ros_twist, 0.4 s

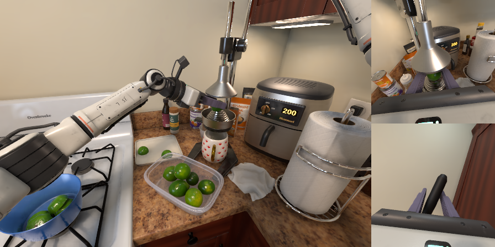R 779 -199 1609, 91 27 31, 22 -96 18, 44. L 695 -123 1174, 41 -83 -39, -90 -44 0, 48. Base. Head 0 29. Camera 161 -1 1378, 88 0 -48, 0 -100 0

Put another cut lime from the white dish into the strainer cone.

right_twist: {linear: {x: 0.000, y: 0.000, z: 0.000}, angular: {x: 0.00, y: 0.00, z: 0.00}}
right_gripper: {position: 0.044}
left_twist: {linear: {x: 0.006, y: -0.011, z: -0.002}, angular: {x: 0.00, y: 0.00, z: 0.00}}
left_gripper: {position: 0.047}
cmd_vel: {linear: {x: 0.000, y: 0.000}, angular: {z: 0.000}}
head: {pan: 0.00, tilt: 0.00}
